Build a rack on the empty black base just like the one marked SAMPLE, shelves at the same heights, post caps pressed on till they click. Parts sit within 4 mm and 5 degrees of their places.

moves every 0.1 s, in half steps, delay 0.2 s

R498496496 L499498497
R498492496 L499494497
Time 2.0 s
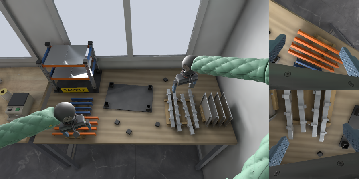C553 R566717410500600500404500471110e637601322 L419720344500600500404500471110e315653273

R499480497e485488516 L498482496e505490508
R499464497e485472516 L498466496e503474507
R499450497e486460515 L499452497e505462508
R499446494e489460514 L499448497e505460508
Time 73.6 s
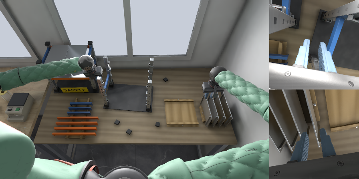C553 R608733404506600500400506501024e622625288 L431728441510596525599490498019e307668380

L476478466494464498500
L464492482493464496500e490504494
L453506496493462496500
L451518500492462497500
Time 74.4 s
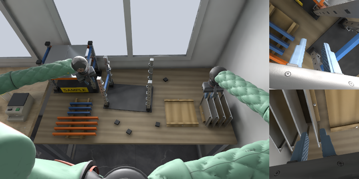C553 R608733405506600500400506501024e622625288 L418728432502598518586489550032e299672373

L483528444494462498500
L487526442494464498500
L487526442492464497500
L489526443493464496500e497526482
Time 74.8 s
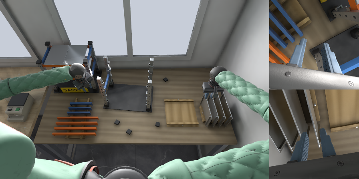C553 R608733404506600500400506501024e622625288 L414735421499599514568490572032e296678368

L491526440493462496500e497524482
L491524440494462498500e498528480
L491524440494464498500
L492524441492464497500
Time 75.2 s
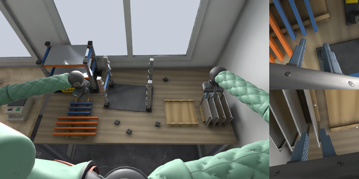C553 R608733404506600500400506501024e622625289 L412740409499600509546492589032e293684362

L492524441493464496500
L492524441495464497500
L491522443494466498500
L493520451494470498500
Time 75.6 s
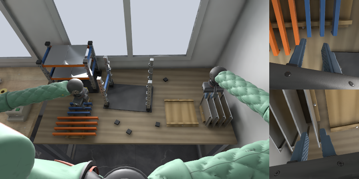C553 R608733404506600500400506501024e622625289 L411746397499600504521496598032e290690355

L495514464495478497500
L497508479497488498500
hold
hold
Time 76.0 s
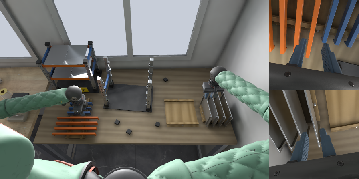C553 R608733404506600500400506501024e622625289 L410750388500600500501500600032e289694350

hold
L476512497
L453526496e471488482
L436538497e460484473
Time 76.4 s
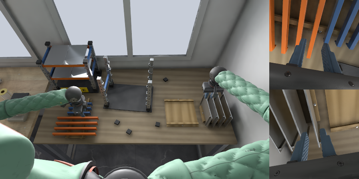C553 R608733405506600500400506501024e622625289 L410750388500600500501500600032e288694349

L432542499e463486469
L449546498e476496475
L472544499
L488536500502500501500
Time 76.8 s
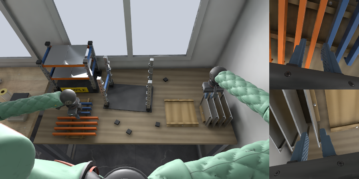C553 R608733404506600500400506501024e622625289 L397759388500600500501500600032e279691343

L496530500
L499516497
hold
L497498498
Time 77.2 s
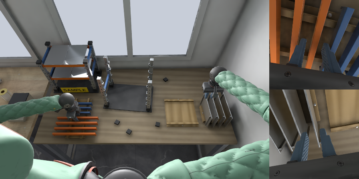C553 R609733405506600500400506501024e622625289 L395767388500600500501500600032e279693341

L497498498501500498468
hold
L498498499500500500500
hold
